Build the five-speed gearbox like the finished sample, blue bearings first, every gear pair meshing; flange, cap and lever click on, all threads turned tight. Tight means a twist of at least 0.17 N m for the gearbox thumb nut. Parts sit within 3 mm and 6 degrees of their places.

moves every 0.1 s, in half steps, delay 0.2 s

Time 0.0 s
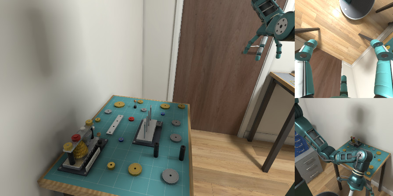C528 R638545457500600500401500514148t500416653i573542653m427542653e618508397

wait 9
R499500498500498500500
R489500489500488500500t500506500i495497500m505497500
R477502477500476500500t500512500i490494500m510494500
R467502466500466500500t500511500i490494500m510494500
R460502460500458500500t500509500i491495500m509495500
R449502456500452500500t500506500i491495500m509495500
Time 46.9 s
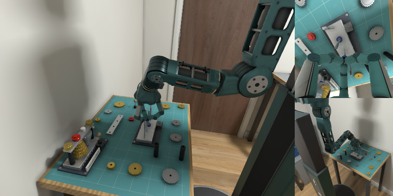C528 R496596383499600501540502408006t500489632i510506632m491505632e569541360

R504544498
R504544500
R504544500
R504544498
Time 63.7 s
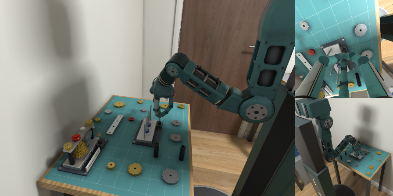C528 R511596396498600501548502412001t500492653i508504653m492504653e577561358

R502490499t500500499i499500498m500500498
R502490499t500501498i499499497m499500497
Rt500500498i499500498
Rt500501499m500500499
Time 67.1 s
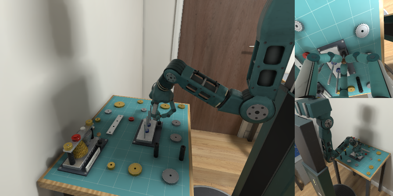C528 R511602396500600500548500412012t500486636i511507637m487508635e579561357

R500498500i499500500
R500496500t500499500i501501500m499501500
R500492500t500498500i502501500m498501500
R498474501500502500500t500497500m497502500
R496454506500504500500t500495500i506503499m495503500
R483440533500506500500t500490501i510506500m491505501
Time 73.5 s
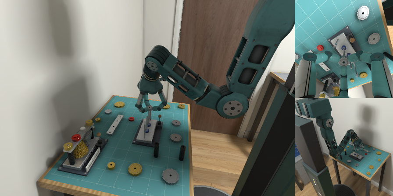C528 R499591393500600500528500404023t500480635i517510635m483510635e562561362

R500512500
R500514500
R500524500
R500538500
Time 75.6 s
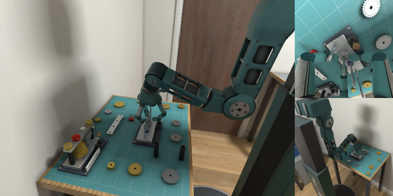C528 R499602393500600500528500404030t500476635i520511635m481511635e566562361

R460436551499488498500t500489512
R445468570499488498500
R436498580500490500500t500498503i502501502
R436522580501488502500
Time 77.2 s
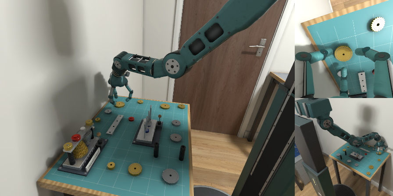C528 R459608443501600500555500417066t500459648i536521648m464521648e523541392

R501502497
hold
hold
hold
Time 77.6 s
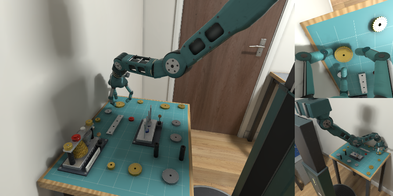C528 R459608443500600500555500417066t500459648i536521648m464521648e523540392

R500510500
R500520500
R500522500
R500518500
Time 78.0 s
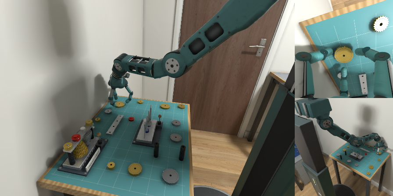C528 R459609443500600500555500417066t500459648i536521648m464521648e523540392

R500514500
R500510500
R500506500
Rm500500501
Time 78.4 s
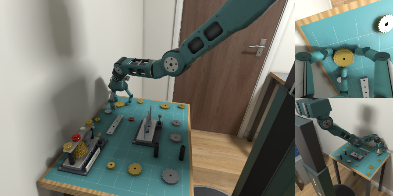C528 R459613443500600500555500417066t500459648i536521648m464521648e522539393

hold
hold
R500510500t500504495i495497494m504497494
R500512500t500505493i495497493
R500514500500500500500t500505493m505497493
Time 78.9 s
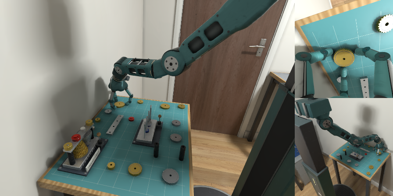C528 R459613443500600500555500417066t500459648i536521648m464521648e522539393

R500510500t500503495i496498493m504498493
R502508499t500502498i501500500m504498494
R501508497t500502499m499500501
R501508497t500502498
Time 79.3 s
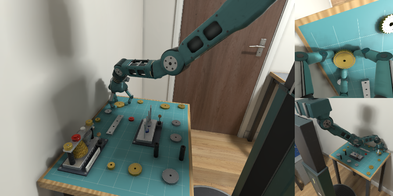C528 R459615443500600500555500417054t500464640i530518640m470517639e521538393

R503510497t500503499i498499499m502499499
Rt500504502i492495497m509495495
Rt500509500i485491493m515491490
R501508497t500513498i482489491m518490489
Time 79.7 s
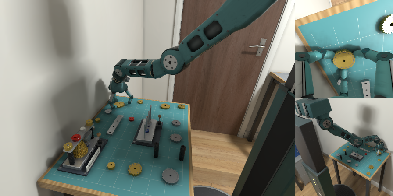C528 R459615443500600500555500417053t500466639i530517639m470517639e521538394

Rm517490490
Rm517490492
R502506495i484491492
R506488489t500512496
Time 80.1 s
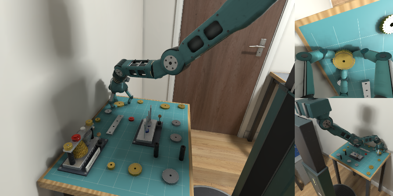C528 R459615444499600501555501417049t500467640i528516639m472516637e521538393

R513468479497502499500
R524452460
R541450436500504500500
R552450420500506500500
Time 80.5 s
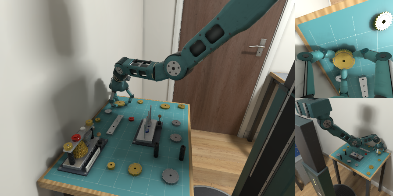C528 R460611441500600500554500416049t500467641i528516639m472516637e524542391

R553450418t500514494m516491492
R550452417499504498500
R550454417499506498500
R551452419499506498500
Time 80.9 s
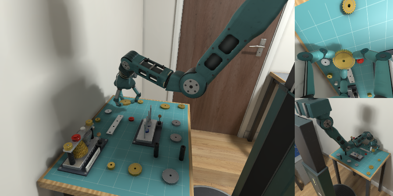C528 R471601424499600501552501415049t500467642i528516639m472516637e537553379

R552452416497506499500
R554458415
R555464413499504498500
R554478411499506498500
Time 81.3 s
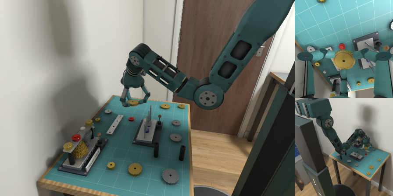C528 R482591406499600500548501412049t500467642i528516639m472516638e547558370

R554494411499506498500t500514493i484491493m515491493
R544508428499504498500
R533512450
R517508473497502499500
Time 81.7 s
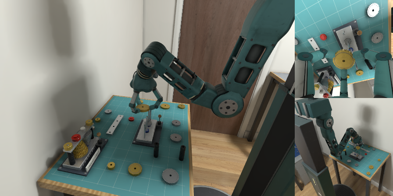C528 R494587388500600501545501411049t500467642i528516639m472516638e558561363

R505504491
hold
hold
R499498498510500503500t500514492m515491493
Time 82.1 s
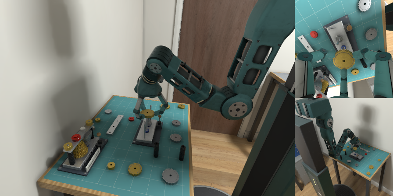C528 R497589383500600500544500410049t500467641i528516639m472516638e563562361

R499500498517500504500
R501504497512500502500
R500508500504500500500
R500510500
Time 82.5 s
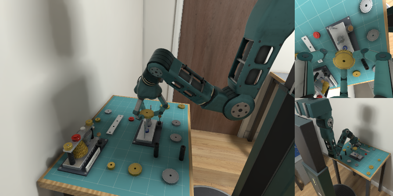C528 R497589383498600507544507411049t500467641i528516639m472516638e564562361

R500512500
R500510500
R500512500
R500524500
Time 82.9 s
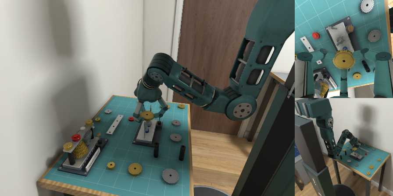C528 R497592383499600508544508411049t500468641i528516639m471516638e566562360

R500538500
R500548500
R500552500
R500546500
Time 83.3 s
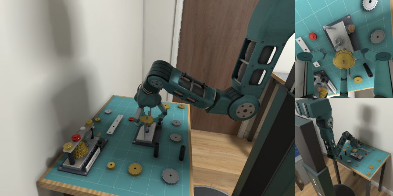C528 R497597383499600508544508411049t500468641i528516639m471516638e568562360

R500536500t500515492m515491494
R500520500
R500506500
hold
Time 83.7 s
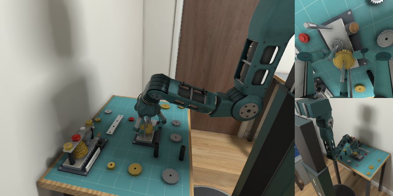C528 R497607383499600508544508411049t500468640i528516639m471517639e570562360

hold
R500496500t500508496i491495497m508495497
R500490500t500500501i499500500m501500500
R500488500t500499501i500500501m500500501
R500486500t500499502i501501502m499501502
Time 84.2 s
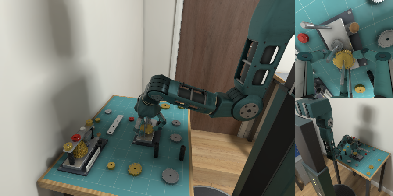C528 R497607383499600508544508411050t500467640i529517640m471517639e570562360

R500468500t500498503i501501504m499501504
R498446501m498501504
R487426510497502499500t500498502i502501502
R473416524t500498500m499501501
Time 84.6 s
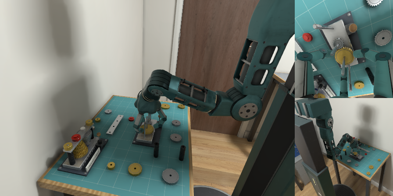C528 R497602383498600508544508411055t500465644i531518643m469518643e570562360

R447440545497502499500
R424476564497502499500t500498500i501501500
R415506572497502499500
R417524571497502499500
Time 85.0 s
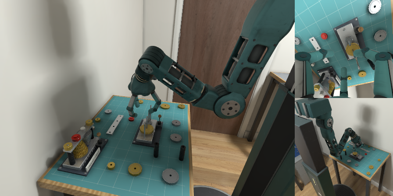C528 R488588390499600506543506410058t500463644i532519644m468519644e558561362

R419534570496502500500
R420538568m499500500
R418542568499502503500
R419542566499502503500
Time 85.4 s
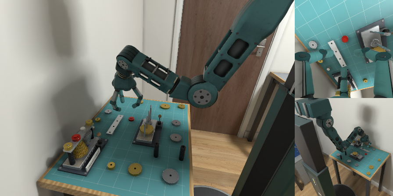C528 R471593405500600503542502409060t500462645i533519644m468519644e540556369

R421540565498502501500
R426540561498502501500
R445542546
R468544526499500503500
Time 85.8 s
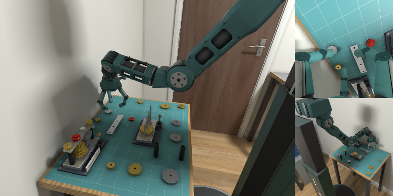C528 R454601419501600501540500409060t500462645i533519644m467519644e524546378

R487532510
R496514502
hold
R501502497
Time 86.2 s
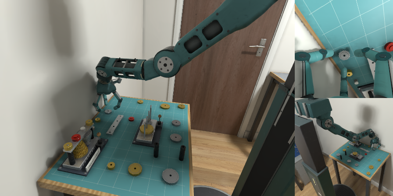C528 R448608425501600500540499408060t500462645i533519644m467519644e514537384

hold
hold
Rt500503496i496498494m504498494
R502502499t500505492i496498493m504498493
Rt500505493i496498493m504498493
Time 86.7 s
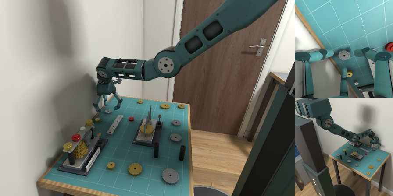C528 R448609424500600500540500408060t500462645i533519644m467519644e514537384

R500504500i497498497m504498497
hold
R499502498
R499502498t500502500
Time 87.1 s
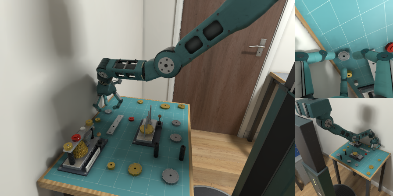C528 R448610424500600500540500408048t500467637i528516637m472516637e514537383

Rt500500502i497498499m503498499
R500502500t500506499i490494495m510494495
R500504500t500501499i498499499m502499499
R500514500i503502501m497502501
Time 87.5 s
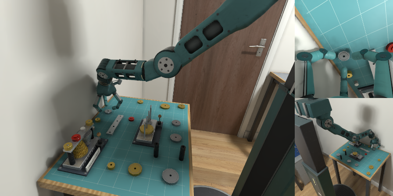C528 R448610424500600500540500408044t500468638i525515636m475514636e514537383

R500524500
R500526500
R500520500
R500512500
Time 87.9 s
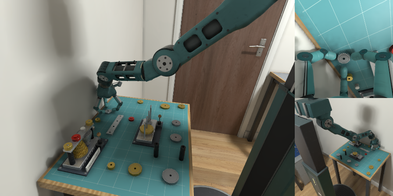C528 R448614424500600500540500408043t500469636i526515636m475515636e513536384

R500508500
hold
R500502500
hold
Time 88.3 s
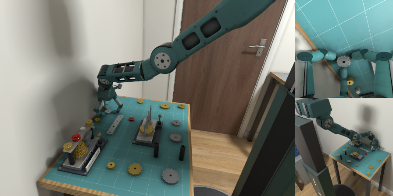C528 R448616424500600500540500408045t500469636i527515636m474515636e512534385

hold
Rt500506500i496498500m504498500
hold
Ri496498500m504498500
Rt500503500i496498500m504498500
Rt500502500i496498500m504498500
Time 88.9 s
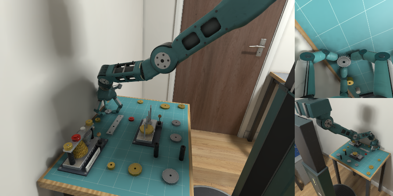C528 R448616424500600500540500408037t500474636i524514636m477513636e511534385

Rt500502500i496498500m504498500
Rt500500501i499499500m501499500
Rt500501499i496498498m504498498
Rt500505497i492495495m508495495
Rt500508495i488493492m512493492
Ri489494493m511494493
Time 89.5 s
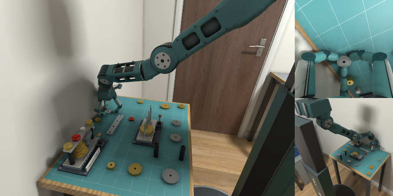C528 R448616424500600500540500408031t500476637i521512636m480512636e511534385

Rm510494494
hold
hold
R506478498500502500500
R516458491
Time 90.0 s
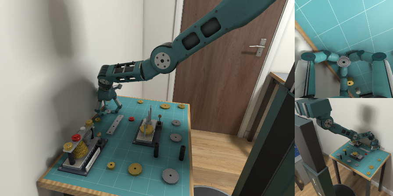C528 R448616424500600500540500408029t500477635i520511635m481511635e511534385

R536452477500504500500
R555456466500504500500
R568456459500504500500
R576452454500506500500
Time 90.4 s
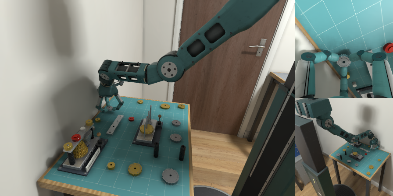C528 R451610422500600500538500408028t500477635i520511635m481511635e519542381

R582448451499506498500
R583448451499506498500
R583450449499506498500
R585452448499506498500
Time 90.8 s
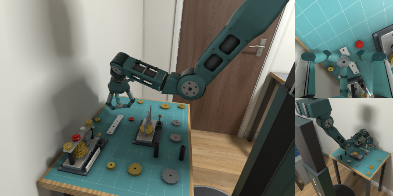C528 R467599412499600501535501406028t500477635i520511635m481511635e535553373

R586462447499506498500
R588480446499506498500
R580496452499506498500
R561508464
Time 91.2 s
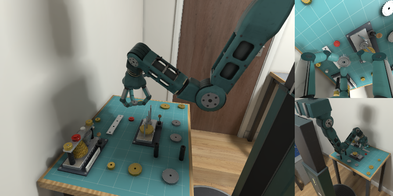C528 R485590401499600501531501405028t500477635i520511635m481511635e549559367

R537512478499504498500
R516508491
hold
R498502501
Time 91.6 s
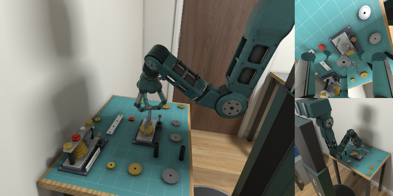C528 R499590393499600501528501404028t500477635i520511635m481511635e561561362

hold
R500502500
R499506498i490493494m509494494
R497510499i490493494m509494494
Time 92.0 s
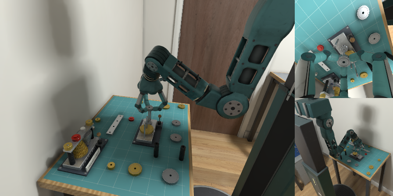C528 R499591393500600500527500404028t500477635i520511635m481511635e562561362

R497512499i490493493m509494494
R500512500i490493493m509494494
R500510500i490493493m509494494
R500516500i490493493m509494494
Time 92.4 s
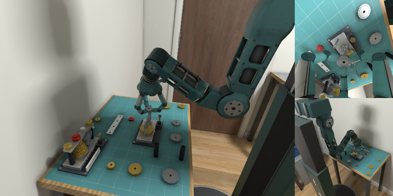C528 R499592393500600500527500404028t500477635i520511635m481511635e562562362

R500526500i490493493m509494494
R500536500i490493493m509494494
R500542500i490492493m509493494
R500542500i490492493m509493494
